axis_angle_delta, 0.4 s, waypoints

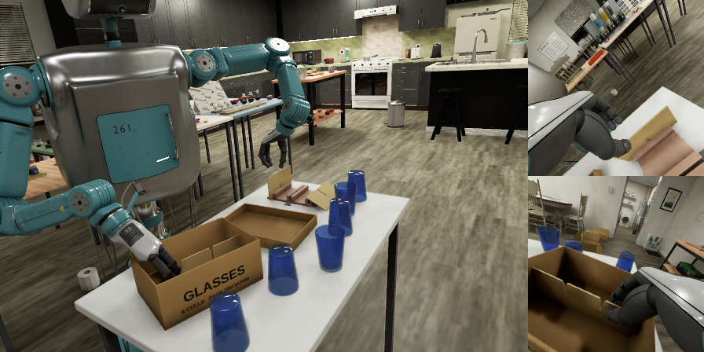R 462 -87 72, 0 44 -90, 100 0 0, 6, tips 15 36 125, 21 58 125, 4 57 125. L 185 427 121, -1 1 -100, 95 32 0, 30, tips 16 -24 124, 21 -70 126, 4 -69 125. Base. Camera 1121 -294 498, -77 55 -33, 60 79 -8

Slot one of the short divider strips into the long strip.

right position: 0.0 0.0 0.0; rotation: 0.01 0.10 -1.00 0.3; gripper: 0.6; thumb: 0.0 0.0 0.0; index: 0.0 0.0 -0.1; middle: 0.0 0.0 0.0
left position: 0.0 -0.3 -1.5; rotation: 0.50 -0.02 0.87 0.1; gripper: 2.1; thumb: 0.0 -0.5 0.0; index: 0.0 0.7 -0.1; middle: 0.0 0.5 0.0
base: 0.0 0.0 0.0
